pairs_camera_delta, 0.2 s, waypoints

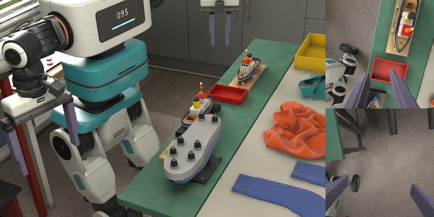R -258 104 1011, 8 85 52, -70 41 -58, 128. L 209 -243 1604, 8 85 52, 99 1 -16, 40. Base. Camera 1641, -7 -85 -52

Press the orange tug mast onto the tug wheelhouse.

R: position x=+0 y=+0 z=+0 | L: position x=+0 y=+0 z=+0 rotation rx=-0.1 ry=-0.1 rz=+0.2 | base forward=+0 left=+0 turn_left=+0.0
